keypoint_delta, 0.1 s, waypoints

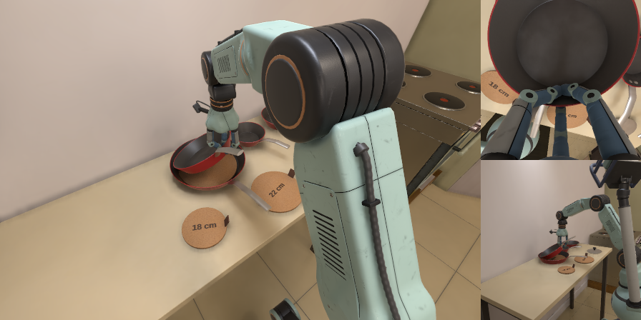R -51 451 522, -2 100 0, 88 1 47, 0, tips 0 -5 145, 6 3 146, -9 5 145. Base. Camera 571, 0 69 72, 100 0 0

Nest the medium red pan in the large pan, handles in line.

R511542497483499489521499514t500520487i473485477m524484482 B500500500
